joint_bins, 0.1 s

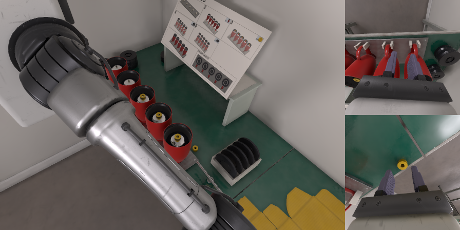R joints 31 64 -105 94 35 -32 97, 206 -426 818, 0 0 -100, -51 -86 0, 42. L joints 48 76 -115 136 27 -59 68, 169 330 1000, 0 0 -100, 23 97 0, 28. Torso joints 592. Base. Camera 22 -568 1691, 37 51 -78, 81 -59 0

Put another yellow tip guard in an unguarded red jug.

126 124 128 122 128 131 128 114 128 128 128 128 128 128 128 76 128 128 128 128
